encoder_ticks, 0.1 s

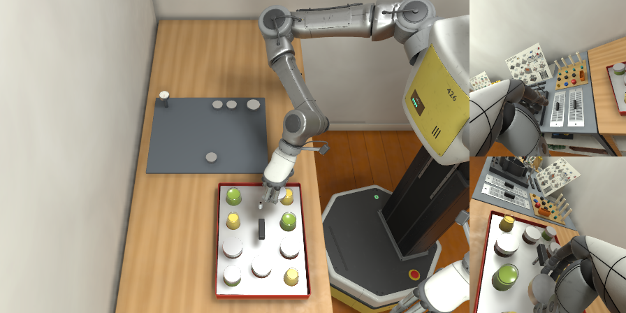R joints 69 42 -88 124 32 -61 72, 537 21 139, 0 0 -100, 77 64 0, 42, tips 13 18 134, 26 77 136, 6 77 135, -11 47 60. L joints 66 131 -65 133 -91 52 -133, 384 449 362, 0 0 -100, -95 -30 0, 104, tips 9 10 133, 25 -112 135, 6 -113 135, -11 -113 131. Torso joints 790. Base. Camera 809 595 1268, -13 -54 -83, -97 24 0
2837,2526,1042,3460,2410,1350,2865,42,13,18,134,26,77,136,6,77,135,-11,47,60,2801,3543,1309,3558,1012,2636,535,104,9,10,133,25,-112,135,6,-113,135,-11,-113,131,790,0,0,2048

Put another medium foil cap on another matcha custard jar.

2838,2448,1037,3434,2398,1315,2886,27,14,32,132,25,70,134,6,70,134,-11,46,60,2801,3543,1308,3559,1011,2635,535,104,9,10,133,25,-112,135,6,-113,135,-11,-113,131,791,0,0,2048
